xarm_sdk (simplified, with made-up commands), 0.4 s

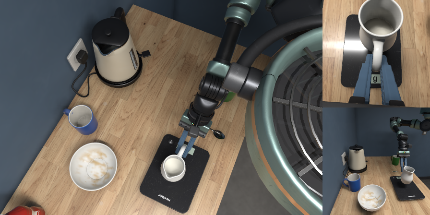R 306 222 115, 4 55 -83, 100 -6 0, 12. Camera 293 417 947, 14 -33 -93, -91 -42 1
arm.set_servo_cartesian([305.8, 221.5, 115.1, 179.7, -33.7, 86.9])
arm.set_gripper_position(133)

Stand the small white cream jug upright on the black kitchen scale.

arm.set_servo_cartesian([296.3, 229.7, 80.6, 180.2, -34.2, 85.6])
arm.set_gripper_position(4)
